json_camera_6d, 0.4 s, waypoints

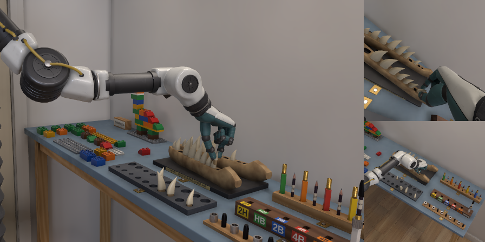R 91 87 1059, 5 99 14, 82 -12 55, 0, tips 15 37 124, 16 56 126, 7 44 66, -10 41 59, -21 41 53. Base. Camera 1195, 4 -98 -20
{"arm": {"position": [0.091, 0.087, 1.059], "rotation": [-0.564, -0.087, 0.821, 0.824, -0.125, 0.553], "gripper": 0.000, "thumb": [0.015, 0.037, 0.124], "index": [0.016, 0.056, 0.126], "middle": [0.007, 0.044, 0.066], "ring": [-0.010, 0.041, 0.059], "little": [-0.021, 0.041, 0.053]}, "base": [0.000, 0.000, 0.000]}

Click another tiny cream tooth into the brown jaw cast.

{"arm": {"position": [0.100, 0.097, 1.070], "rotation": [-0.620, -0.082, 0.781, 0.782, -0.145, 0.606], "gripper": 0.000, "thumb": [0.016, 0.042, 0.122], "index": [0.017, 0.051, 0.123], "middle": [0.007, 0.044, 0.066], "ring": [-0.010, 0.041, 0.059], "little": [-0.021, 0.041, 0.053]}, "base": [0.000, 0.000, 0.000]}
